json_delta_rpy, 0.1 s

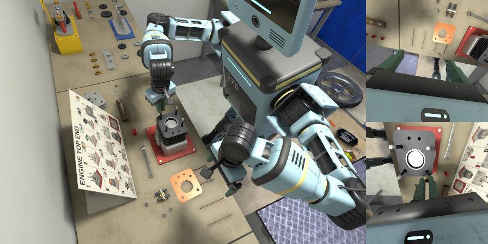R 457 -34 221, 0 0 -100, 96 27 0, 10. L 396 330 289, 0 0 -100, 0 -100 0, 110. Base. Camera 653 505 920, -30 -51 -81, -91 39 8

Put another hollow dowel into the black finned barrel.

{"right": {"position": {"x": 0.0, "y": 0.1, "z": -5.2}, "grip": 0.00}}
